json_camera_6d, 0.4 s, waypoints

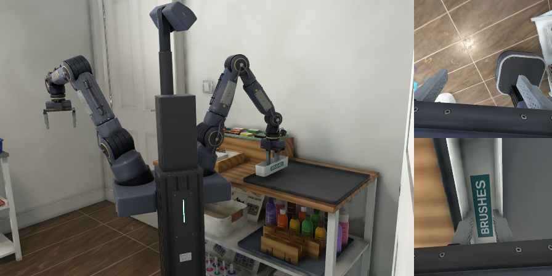R 320 126 1703, 2 98 21, 75 12 -65, 30. L -705 -59 1681, 2 98 21, 95 -9 31, 110. Base. Camera 552, -2 -98 -21
{"right": {"position": [0.320, 0.126, 1.703], "rotation": [0.665, -0.167, 0.728, 0.747, 0.124, -0.653], "gripper": 0.030}, "left": {"position": [-0.705, -0.059, 1.681], "rotation": [-0.321, -0.189, 0.928, 0.947, -0.090, 0.309], "gripper": 0.110}, "base": [0.000, 0.000, 0.000]}

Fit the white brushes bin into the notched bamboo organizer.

{"right": {"position": [0.312, 0.121, 1.710], "rotation": [0.665, -0.166, 0.728, 0.747, 0.125, -0.653], "gripper": 0.038}, "left": {"position": [-0.705, -0.059, 1.681], "rotation": [-0.321, -0.190, 0.928, 0.947, -0.090, 0.309], "gripper": 0.110}, "base": [0.000, 0.000, 0.000]}
